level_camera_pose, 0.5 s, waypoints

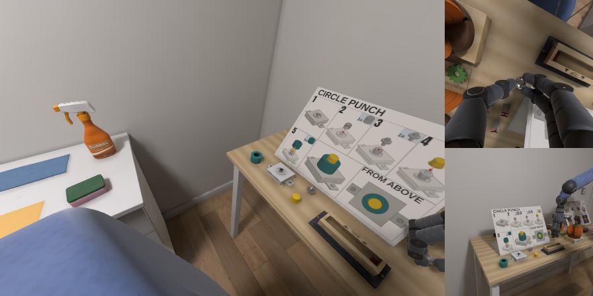R 445 399 122, 1 100 1, -78 0 63, 9, tips 0 -16 176, 15 16 178, -15 15 178. Base. Camera 1286, 0 63 78, 100 1 0
R611600280501600501422500563009t500500500i500500500m500500500 B500500500

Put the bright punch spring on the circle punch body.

R579595310500600500434500575000t500507497i500494498m500496498
